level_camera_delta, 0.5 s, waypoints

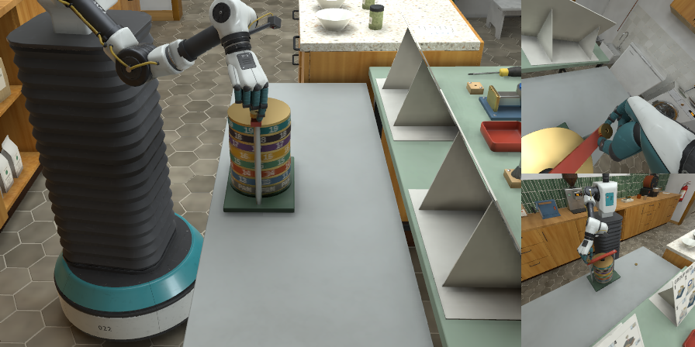R -24 610 1216, 0 100 1, 39 1 -92, 11, tips 16 29 124, 16 66 126, 7 44 63, -10 41 57, -21 40 52. Base. Camera 878, -1 54 84, 100 2 0

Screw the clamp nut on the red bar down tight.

R500499502499612502489t501512497i502483495m500501499r500501499l500501499 B500500500
